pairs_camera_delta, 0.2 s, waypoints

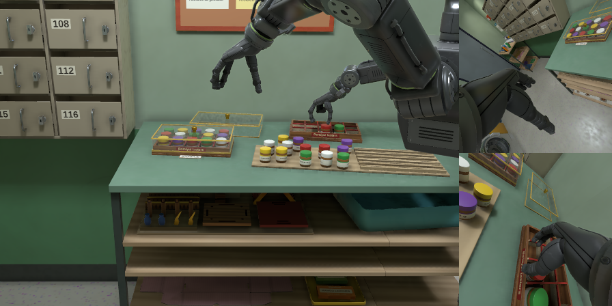R 341 -122 1816, -1 94 34, -85 -19 49, 47, tips 13 10 104, 20 69 106, 5 69 105, -8 34 55, -18 33 50. L 22 -151 1105, -1 94 34, 87 17 -47, 81, tips 13 10 103, 18 -89 104, 3 -90 105, -11 -90 102, -24 -88 86. Base. Camera 581, 1 -94 -34

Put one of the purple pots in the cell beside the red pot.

R: position x=-77 y=+30 z=-92 rotation rx=+0.5 ry=-41.8 rz=-14.8 grip=+1 thumb thumb_x=-1 thumb_y=-1 thumb_z=+0 index index_x=+0 index_y=+0 index_z=+0 middle middle_x=+0 middle_y=+0 middle_z=+0 ring ring_x=+0 ring_y=+1 ring_z=-1 little little_x=+0 little_y=+0 little_z=-1 | L: position x=+0 y=+0 z=+0 rotation rx=+0.1 ry=+0.0 rz=+0.0 | base forward=+1 left=+0 turn_left=+0.0
